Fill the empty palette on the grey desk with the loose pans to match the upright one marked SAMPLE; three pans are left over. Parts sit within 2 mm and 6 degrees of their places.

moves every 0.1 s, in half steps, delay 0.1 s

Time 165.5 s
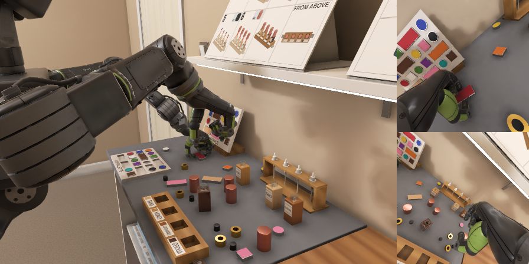C518 R504561408500600500590500544018t517524606i517570608m506543574r490540566l479539560e456526326 L496614516500600501408500462018t517476607i517431608m506456574r490460566l478461560e417534549

L498498500
Lt501488499i501511500
Lt500497499i500502499r500500499
Lt501497500i501503500r500500499
Lt500501499i500502499
Lt501498498i501505498m500500497r500500498l501500498
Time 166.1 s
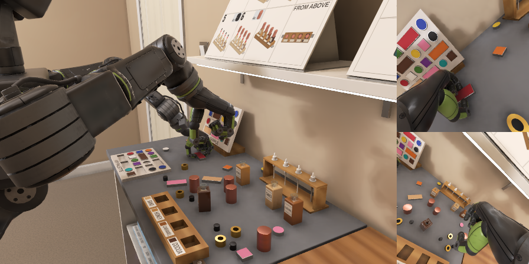C518 R504561408500600500590500544018t517524606i517570608m506543574r490540566l479539560e456526326 L496614516500600501408500462012t517473607i517434608m506457574r490460566l478461560e417534549

Lt500496498i501507497r500500497
L498494500m500500497r500500497l501499497
L498488500t500494498i501507498m500500497r500500497
L498480502m500500497r500500497l501500498
L498470502m500500497r500500497l500500498
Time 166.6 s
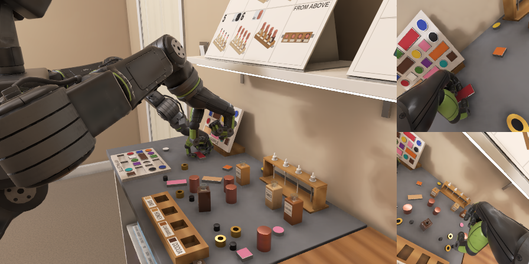C518 R504561408500600500590500544018t517524606i517570608m506543574r490540566l479539560e456526326 L496613516500600501408501462011t517472606i518435608m506457570r490460562l479460556e417533549

L498470500m500500497r500500497l500500498
hold
L496496500m500500497r500499498l500499498
hold
hold
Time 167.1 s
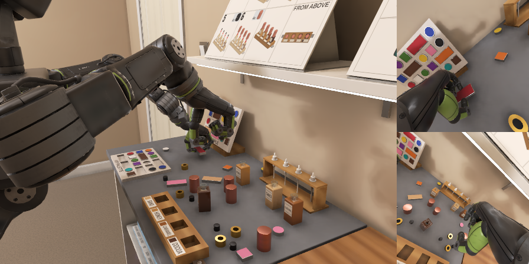C518 R504561408500600500590500544018t517524606i517570608m506543574r490540566l479539560e456526326 L496608516500600501408501462011t517472606i518435608m506456566r490460558l479460553e416531550

L488488497498500500500m500499498r500499498l500499498e496484500
L475478491496498502500e490482505
L449480483496498504500e477484515
L422492474494498504500r499498499e469492522
L404498469492498504500e461494526
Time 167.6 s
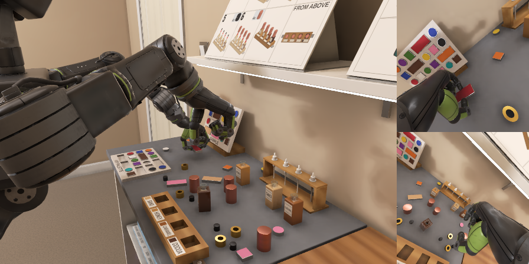C518 R504561408500600500590500544018t517524606i517570608m506543574r490540566l479539560e456526326 L490606514499600499408498461012t517472606i518435608m506455563r490458556l478458551e413528551

L400498466490498505500e461496524
L402500465492498506500e465498522
L410500469492498506500e471502518
L429504476e477506515
L447510483496500502500e485508511
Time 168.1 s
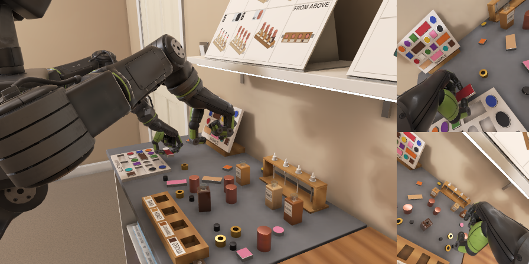C518 R504561408500600500590500544018t517524606i517570608m506543574r490540566l479539560e456525326 L468606505495600492409493460012t517472606i518435608m506455563r490457555l478458551e403528558

L469516490
L486514495498500502500
hold
hold
hold
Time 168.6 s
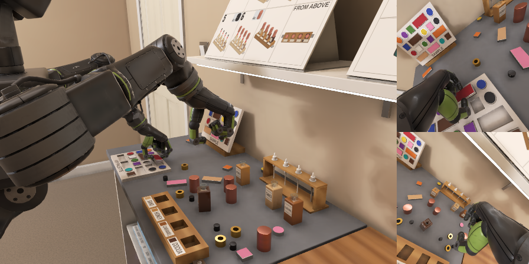C518 R504561408500600500590500544018t517524606i517570608m506543574r490540566l479539560e456525326 L458609502494599490409490460012t517472606i518435608m506455563r490457555l478458551e402530559

hold
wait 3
L500504502504500500500
L500506502506498500500
L498508502
L498508502
